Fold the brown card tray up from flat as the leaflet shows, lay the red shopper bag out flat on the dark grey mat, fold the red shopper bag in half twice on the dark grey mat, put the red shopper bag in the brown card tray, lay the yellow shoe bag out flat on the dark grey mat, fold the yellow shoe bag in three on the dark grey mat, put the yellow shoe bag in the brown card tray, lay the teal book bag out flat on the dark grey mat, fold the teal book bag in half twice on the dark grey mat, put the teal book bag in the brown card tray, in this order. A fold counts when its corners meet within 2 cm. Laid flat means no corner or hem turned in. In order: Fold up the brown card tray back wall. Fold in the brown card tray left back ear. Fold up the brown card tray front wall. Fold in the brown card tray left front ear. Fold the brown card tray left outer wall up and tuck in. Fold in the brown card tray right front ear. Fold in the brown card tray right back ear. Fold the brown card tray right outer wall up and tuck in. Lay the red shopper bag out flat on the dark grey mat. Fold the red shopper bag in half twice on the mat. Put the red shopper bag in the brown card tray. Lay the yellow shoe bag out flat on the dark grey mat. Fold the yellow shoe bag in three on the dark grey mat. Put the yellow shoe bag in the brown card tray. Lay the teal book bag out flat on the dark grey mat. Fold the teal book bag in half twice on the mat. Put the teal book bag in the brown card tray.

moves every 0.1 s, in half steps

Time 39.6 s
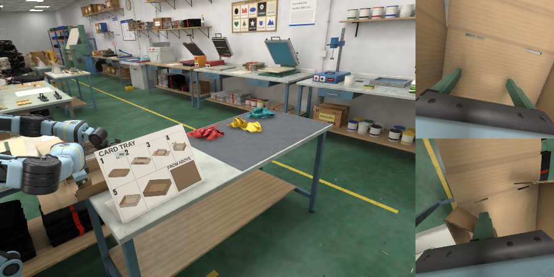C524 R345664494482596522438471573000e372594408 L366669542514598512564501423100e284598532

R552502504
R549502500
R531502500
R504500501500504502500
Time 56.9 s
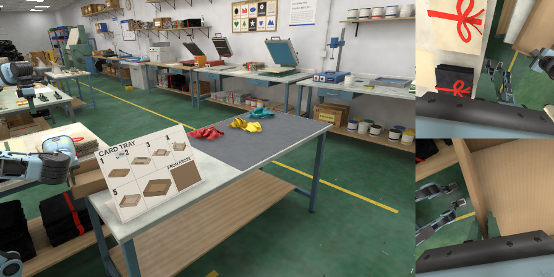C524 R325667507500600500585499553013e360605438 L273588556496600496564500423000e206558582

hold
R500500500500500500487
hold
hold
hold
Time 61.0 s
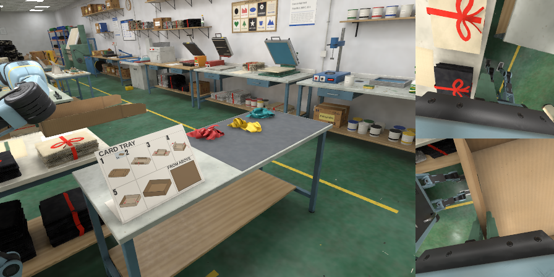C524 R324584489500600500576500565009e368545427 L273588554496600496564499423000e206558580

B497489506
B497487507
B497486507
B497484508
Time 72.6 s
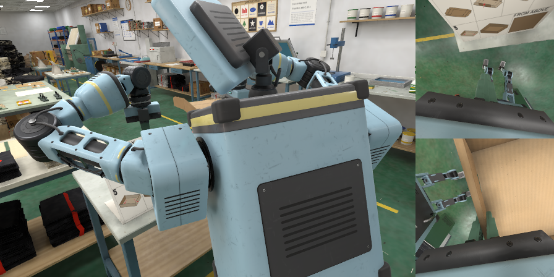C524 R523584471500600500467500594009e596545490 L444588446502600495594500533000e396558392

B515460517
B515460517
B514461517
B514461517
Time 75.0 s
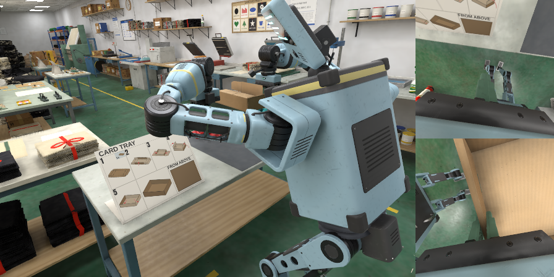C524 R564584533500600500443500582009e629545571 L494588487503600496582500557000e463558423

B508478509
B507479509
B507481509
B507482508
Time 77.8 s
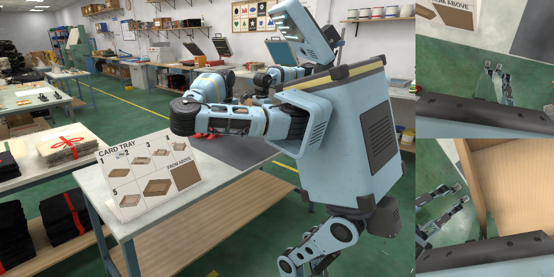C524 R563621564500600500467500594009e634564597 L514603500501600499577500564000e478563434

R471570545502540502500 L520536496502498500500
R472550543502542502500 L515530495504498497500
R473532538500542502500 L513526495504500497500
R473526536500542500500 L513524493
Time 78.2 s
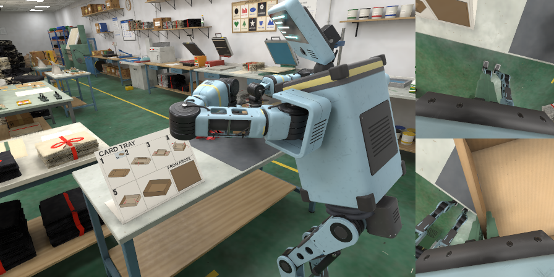C524 R557633574500600499499501600009e632571596 L518610499502600501577498564000e477566433

R471520537502542500500 L511520496502500498500
R471518539502546502500 L509520496504500497500
R470514541502548502500 L509522494504500497500
R467512539500550500500 L511522494
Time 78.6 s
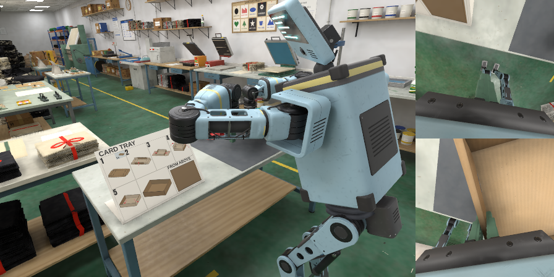C524 R551637582500600500533500594009e627574595 L520615498503600503577496564000e477569431

R467512538500550500500 L511522494502500498500
R469514537502552500500 L509522494503500495500
R470512533502552502500 L509522494
R471514528502554502500 L511522494502500498500
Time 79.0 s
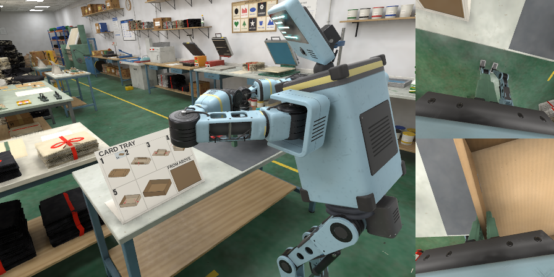C524 R545640590500600499564500577009e621576592 L522619497505600504576493564000e477571429

R472514524502552500500 L511520496504500497500
R473514520502550500500 L510520498e501502494
R474512514500548500500 L508520498502500498500
R478512511500548500500 L510518498502500498500
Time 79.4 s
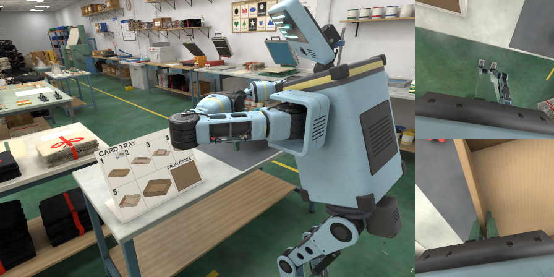C524 R538643595499600500591501541009e615578588 L524625496507600506576491564000e478573428

R479514506502548500500 L510518498502500498500
R478514503502548498500 L510518500
R480514500500548498500 L508518500502500498500
R479514498500548500500 L508518500
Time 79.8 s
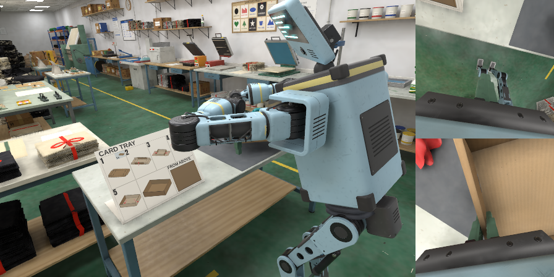C524 R534646596500600500600500509009e609580584 L526628496508599507576489564000e478575429

R479514498502548500500 L508518500502500500500
R481514498502546498500 L510516500502500500500
R483514497500544498500 L510516500502500498500
R485514497500542500500 L508516500
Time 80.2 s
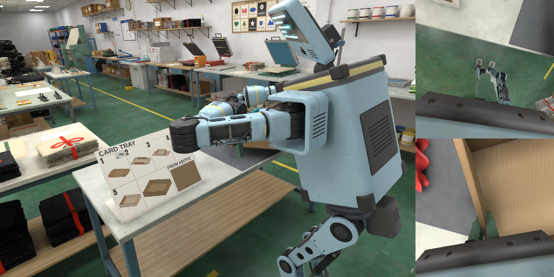C524 R529650595500600500595500468009e604583580 L528633496509599508576488564000e478577429

R485518497500544500500 L511518502502500498500
R485524497500548498500 L513520503
R489534496500548498500 L515524503
R494540499502544500500 L517526505
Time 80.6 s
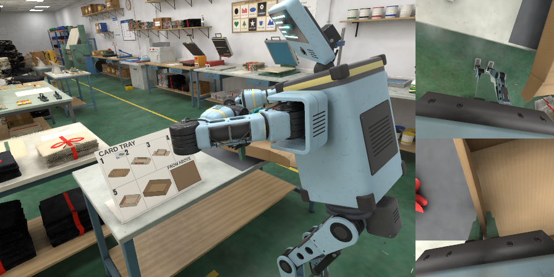C524 R526655595500600500577500436009e599586574 L531637496511599509576486564000e478580431

R498540500500532500500 L520526506
R500538500500520500500 L520524506
R500536500500510500500 L517522505
R502534498 L515520503
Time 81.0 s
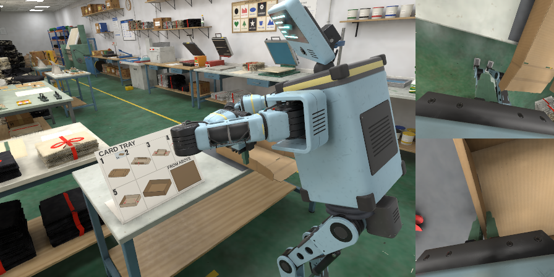C524 R525664595500600501565501424009e597591571 L535643498510599509576487564000e478583436

R502518500 L509512502
hold
R500502498500500498500
hold
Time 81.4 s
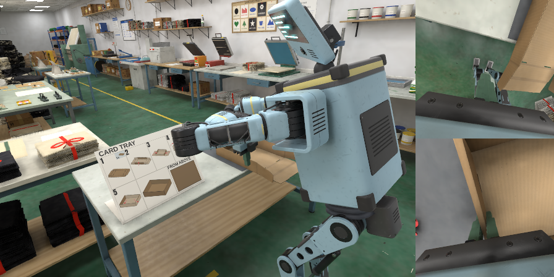C524 R525666595500600500564500424009e596592569 L536644498510599509576486564000e478584437

hold
hold
hold
L509542514498500502500e503518534
L520582528495500505500
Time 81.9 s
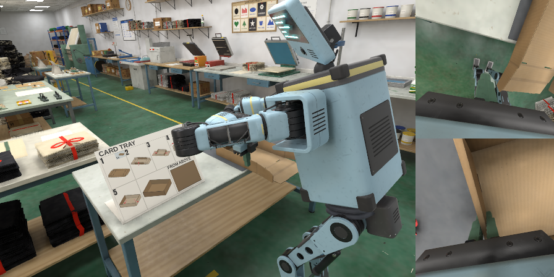C524 R525666594500600500564500424009e595592569 L537648499510599508576487564000e478586440

L530586528495500505500
L539570520497500505500
L554542505
L567512496
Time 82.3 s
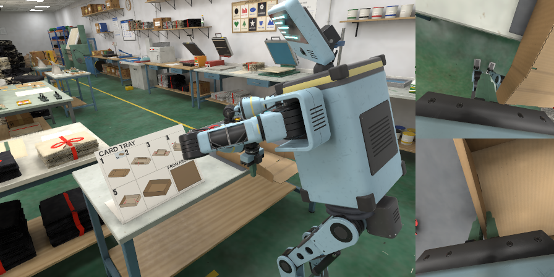C524 R525666595500600500565500424009e596592569 L544663503507600505576492564000e482597453

L572500503e525524562
L569500518e532522573
L563500536e536522574
L553500550502500498500e535518570
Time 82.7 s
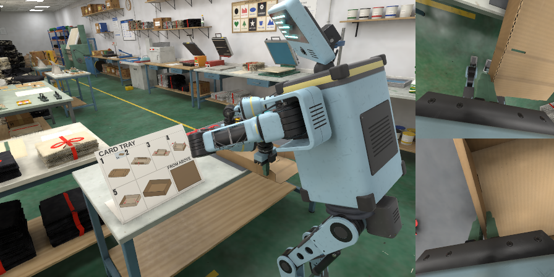C524 R525666594500600500565500424009e595592568 L559663506506600505576492564000e489603469

L536500564505500493500
L521500573508500490500
L501500575512500487500
L483500575513502485500
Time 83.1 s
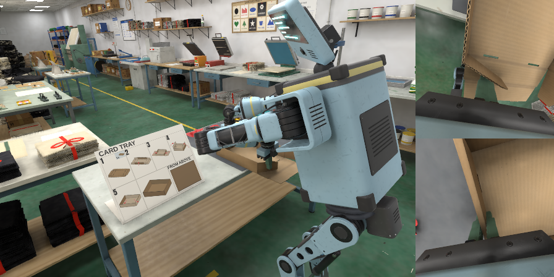C524 R525666594500600500565500424009e596592569 L566663522513599511576483563000e493604476

L463502567512500487500
L450502555512500487500e482488471
L447500538509500492500
L446498524505500497500
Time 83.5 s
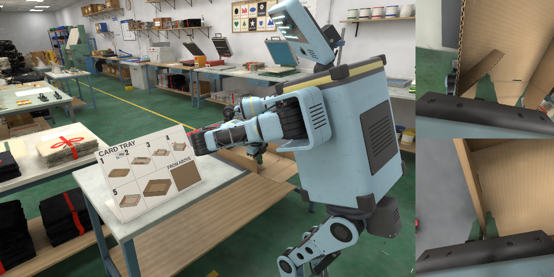C524 R525666594500600500565500424009e595592569 L557663534521596518574472561000e490602471

L448500515
L451500510
L470500504
L490502500
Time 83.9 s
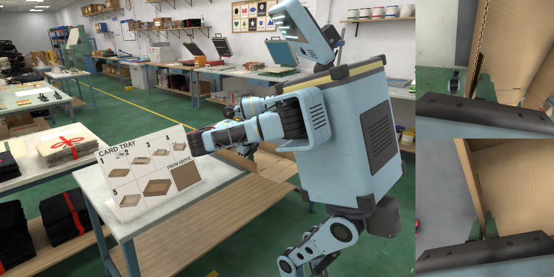C524 R525666594500600500564500423009e595592569 L548663536522596519574471561000e487600466

hold
hold
R500502502500500500510 L518486496
R500502502500500500525 L538472494
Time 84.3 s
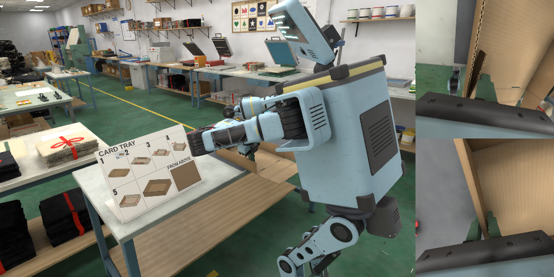C524 R525667595500600500563500423022e595592569 L550661536522596519574471561000e487600467

L546466495
R500490500500498500506 L545462493
R500454500 L539444490498500500500e504474528
R504418501500496500500 L526430488496500503510e500460529
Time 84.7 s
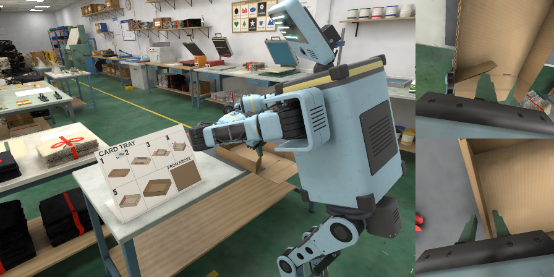C524 R525660595500600500564500424035e597590571 L559650534521596518574472561000e489597473

R522414506500480500500e543442559 L508434500498500509509
R544432513500460500500e559450565 L491452514497498513525
R568450523500436500500 L468472533496498519500
R585466527500416500500 L453488549495498526527
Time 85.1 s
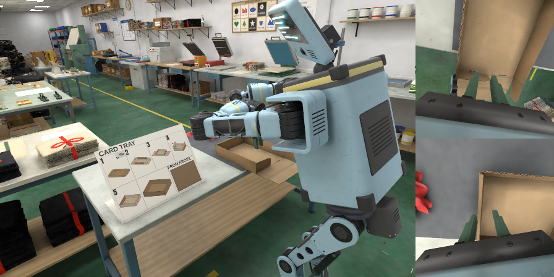C524 R537646598500600501588501452035e610579585 L555641538509598516576482563032e490589479

R594474529498408498500 L447494552496498527500
R596474527498404498495 L449494549497500527516
R591480516500406500500 L458498542498500521500
R583486505500408500493 L470500533497498515512e513480522
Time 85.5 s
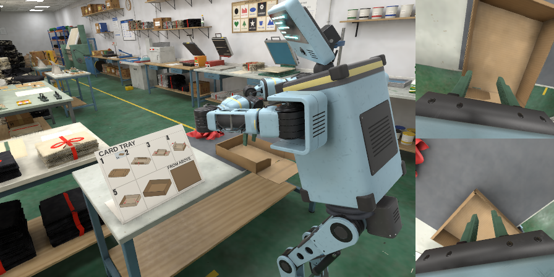C524 R557641602499600500598500521024e631575596 L545640548492599514577497564062e494584487

R578490494500408498500 L481500524
R573496487500410498492 L491502516501500504511
R570500481500410498500 L496506511
R569498479500408500494 L496506511500500502511
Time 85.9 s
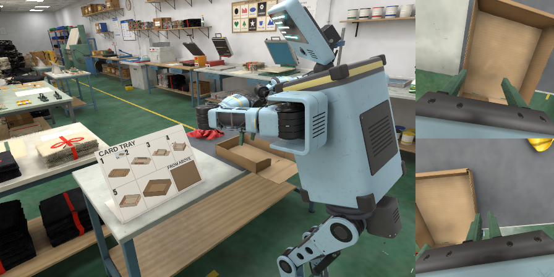C524 R573640599500600501561500579009e648574600 L543641552489598513577500564085e495582489

R569498479500408500500 L496506511
R569498479500408498500e566490503 L497506513500500500507
R567498476500406498500e563490499 L495510517
R562500473500404500492e563496497 L492516522500500500503
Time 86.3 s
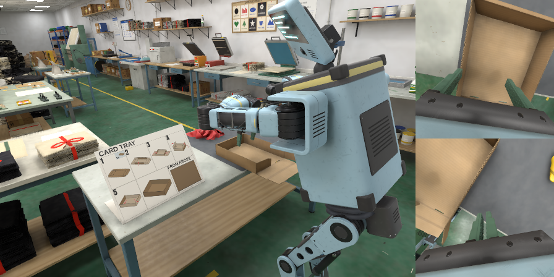C524 R588639594499600501494499600001e663573601 L542642555489598513577500564099e497583491

R555502470500408502500e556500494 L491522526
R548504467500412502500e550500494 L490526531
R544502464500412502500e543500493 L487528537
R543506460498408502500e541502491 L484534540
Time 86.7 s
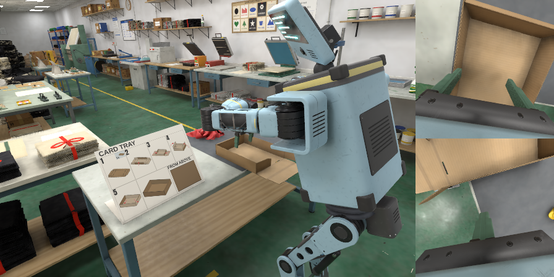C524 R598640586497600500432498573000e674573599 L539649563489599513577500564099e500586494

R540506459498408502500 L482534542
R540506459501410504500 L484534542
R542508458501408504500 L484538540
R541504461501412504500 L486534540
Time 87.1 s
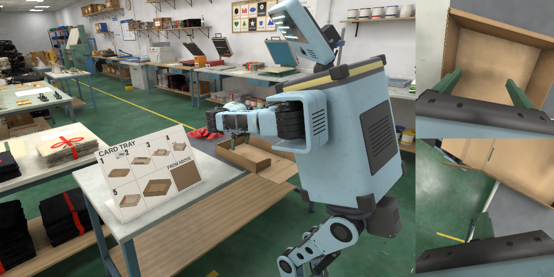C524 R607641577495600497401495512000e684574597 L536656572489599513577500564099e505590498

R537506462501420504500e534496489 L488540531
R530510467501428504500 L492544520
R524512470501438504500 L496548511
R521514473499448504500 L499546504
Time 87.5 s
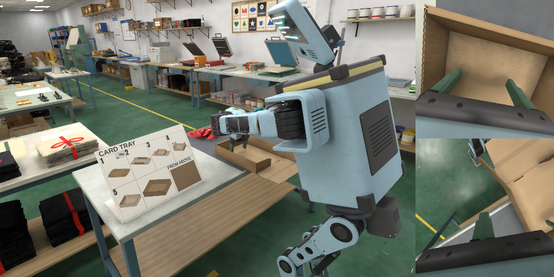C524 R614644570493600495408491462000e690574594 L534666576489599513577500564099e510595500

R517512482499464504500 L500536500
R512508489500478502500 L500524500
R506506491500482502500 L498522500
R505506493500484502500 L498530500e502508500
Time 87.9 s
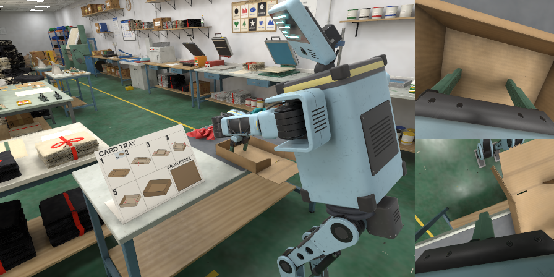C524 R616645567492599494417489445000e693575593 L535669576488598513577501564100e511597500

Le502508500
hold
hold
hold
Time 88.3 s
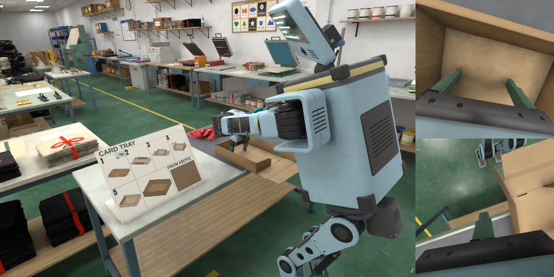C524 R617646567492599494418489443000e694576593 L535669576488599513577501564100e511597501

L498530500502500500500
R495498507
hold
R495500507
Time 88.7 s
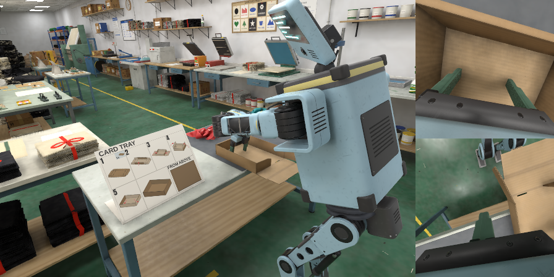C524 R617645567492599494418489444000e694576593 L535669576488598513577501564100e511597501

hold
hold
R492544491500490500500
R483584479502482500500
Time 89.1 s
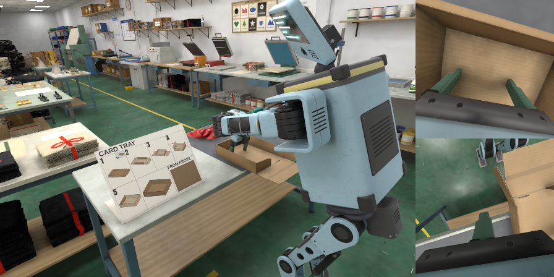C524 R616652566492599493421490440000e692577594 L535669576488598513577501564100e511597501

R481584469502486498500e444536518
R482562461e444530516
R489534445
R492510434
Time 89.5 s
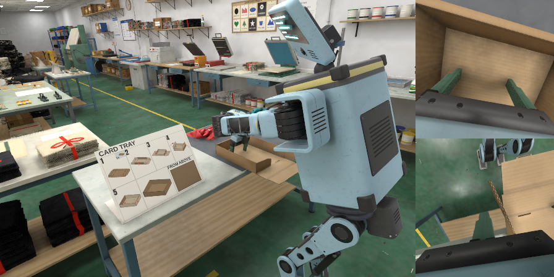C524 R613663555493600494424491436000e680585597 L535669576488598513577501564100e511597501

R480500435
R465500440500500500500
R449500449
R437500462498500502500
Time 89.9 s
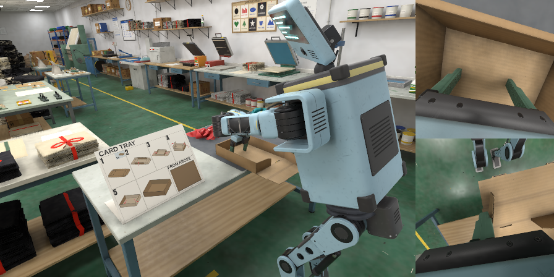C524 R604663542493600494424491436000e664591599 L535669576488598513577501564100e511597501

R428502480495500505500
R426502497490500510500e459500498
R426500517488500513500
R430500535489500515500
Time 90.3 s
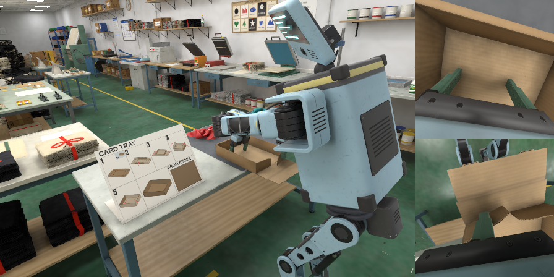C524 R588663542486598488424481437000e653592599 L535669576488598513577501564100e511597501

R441500549489500515500
R455500560488500513500
R472500563491500508500
R486502558497500505500
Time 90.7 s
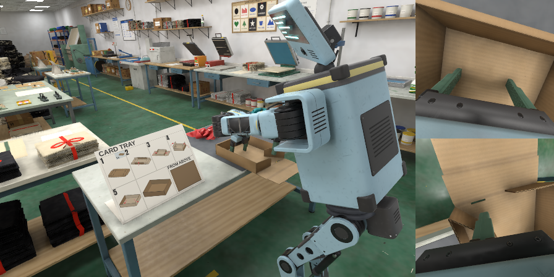C524 R580663554478596481426471439000e658590599 L535669576488598513577501564100e511597501

R493502555
R498502551
R501502533
R501502506498504498500
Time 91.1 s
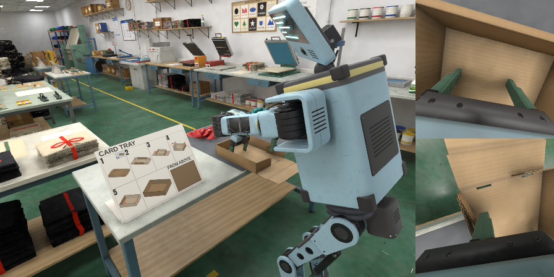C524 R580663562477596481426471439000e662589599 L535669576488598513577501564100e511597501

R504498460497522495500
R510494422493544487500
R526494417494556483500e469516496
R543498430498562480500e474516495
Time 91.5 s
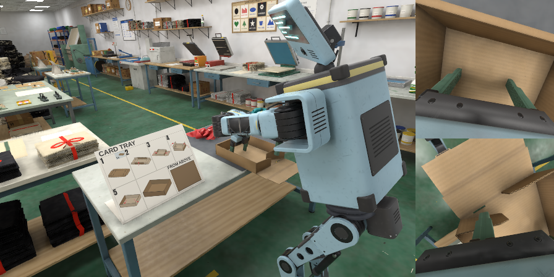C524 R585661547481597485408478468000e658592599 L535669576488598513577501564100e511597501

R559500451499566478500
R572502473500566480500
R577504496495564485500
R579504514486564493500
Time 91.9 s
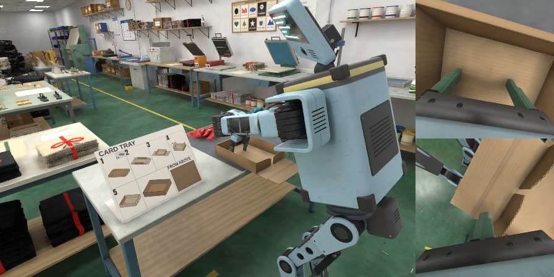C524 R601661542488599490402490517000e662596597 L535669576488598513577501564100e511597501

R563508528474554503500
R548510533464544516500
R537512539458540523500
R531512541455538528500
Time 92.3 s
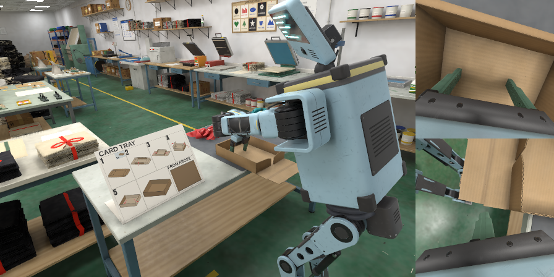C524 R611663548470591470415489552000e694591590 L535669576488598513577501564100e511597501

R519518533459534527500
R504526522466530521500
R489538506472524514500
R480546492479518506500
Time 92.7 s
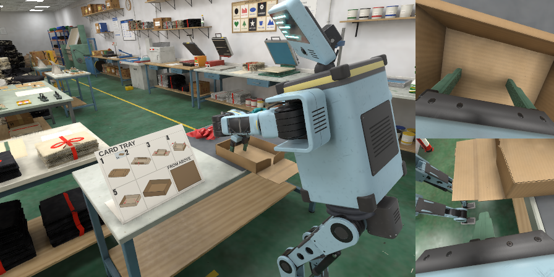C524 R612670551450576458430493571000e706589584 L535669576488598513577501564100e511597501

R472548483482514504500e468532513
R469548478484512501500
R466536476488508500500
R466524472
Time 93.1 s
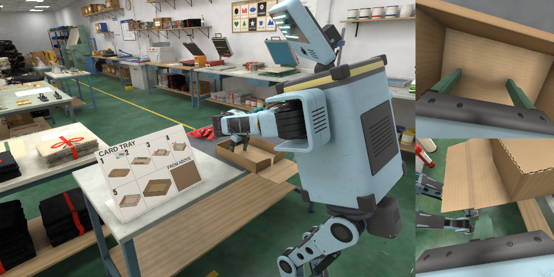C524 R605679546446571455436500577000e699596586 L535669576488598513577501564100e511597501

R468506476498502500500
R476494481
R488476490500500502500
R495458495503500504500
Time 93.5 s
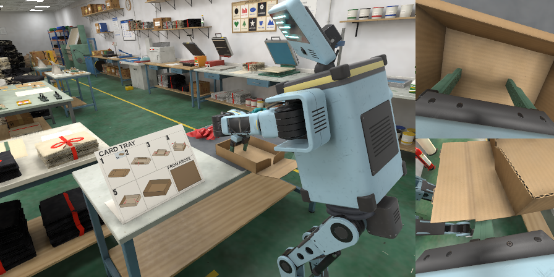C524 R602677542445571455436500577000e696599587 L535669576488598513577501564100e511597501

R495452497507500503500
R493450497513498505500
R490450500521498504500
R485454505529500502500
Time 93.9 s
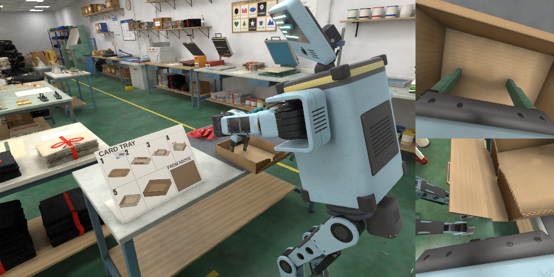C524 R601666542444575464436489576000e699596586 L534669576488598513577501564100e511597501

R480460512535504499500
R473462516532504497500e474510512
R465468518528504496500e455512520
R457474517519504494500
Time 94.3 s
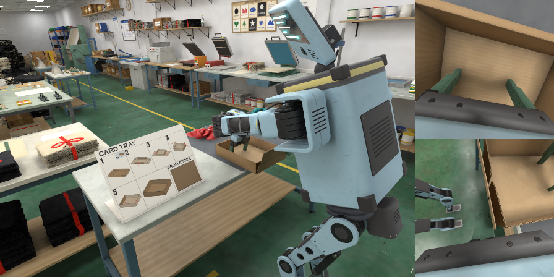C524 R595659544445582483438474574000e694598588 L534669576488598513577501564100e511597501

R455476507512504489500
R456476495509504484510
R462474485504504481507
R468468484500504480514
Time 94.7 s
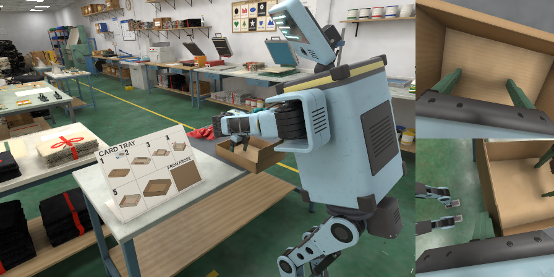C524 R587653542456589488437479575000e676602593 L534669576488598513577501564100e511597501

R477464486497504478500
R480462492494502479540
R479472506488500480538
R477486519484500481540
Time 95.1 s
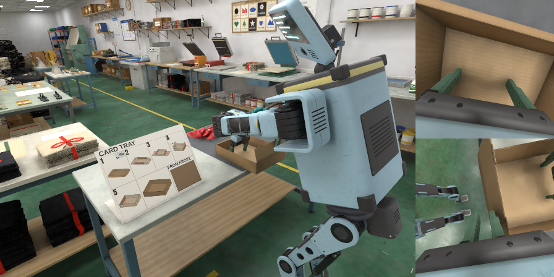C524 R583647540470594482436494577029e662599597 L534669576488598513577501564100e511597501

R477504525487500488531
R479524525493500495514
R487536517
R495542507500500500505
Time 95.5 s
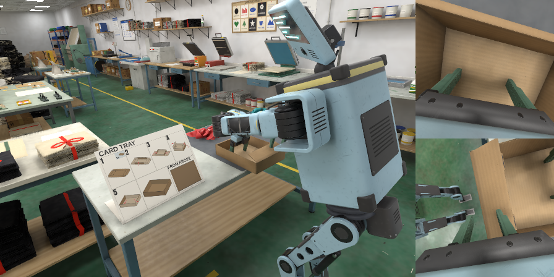C524 R580651543473594478436500577050e661600596 L534669576488598513577501564100e511597501

R497544505e501514496
R497542507
R497528505
hold
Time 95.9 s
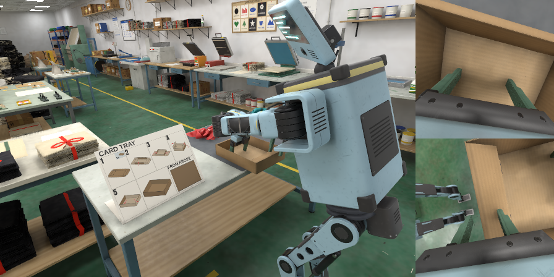C524 R580657544473594479436499577055e661602596 L534669576488598513577501564100e511597501

hold
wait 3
R496526509500498498509
R494544511
R496550509498500498494
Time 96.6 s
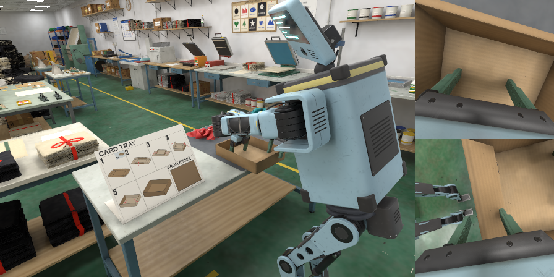C524 R579659544473594479436499577063e661604595 L534669576488598513577501564100e511597501

R497544507498500498483
R502530502
R507514496500500498484
R509504494
